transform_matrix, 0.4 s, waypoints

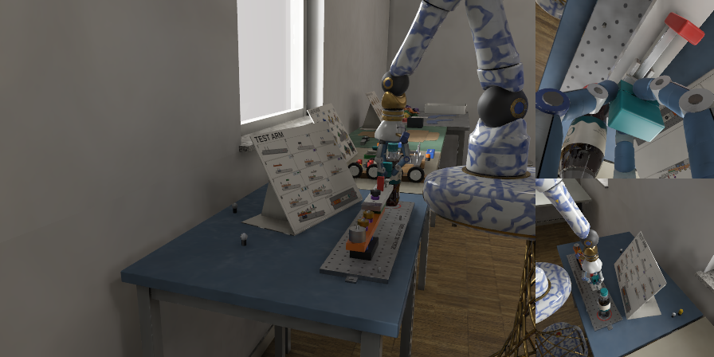R 335 -35 152, 3 -2 -100, 100 2 3, 19, tips 0 -15 145, 15 8 146, -17 10 146. Base. Camera 154 1279 445, 38 -89 -24, -92 -39 -2
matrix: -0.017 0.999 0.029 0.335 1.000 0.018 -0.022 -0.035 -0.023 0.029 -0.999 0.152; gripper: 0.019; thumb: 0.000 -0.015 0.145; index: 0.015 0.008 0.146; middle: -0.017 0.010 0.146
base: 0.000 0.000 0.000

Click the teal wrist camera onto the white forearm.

matrix: -0.017 1.000 0.021 0.335 1.000 0.017 -0.008 -0.035 -0.008 0.021 -1.000 0.144; gripper: 0.004; thumb: 0.000 -0.006 0.141; index: -0.003 0.002 0.137; middle: 0.000 0.003 0.137
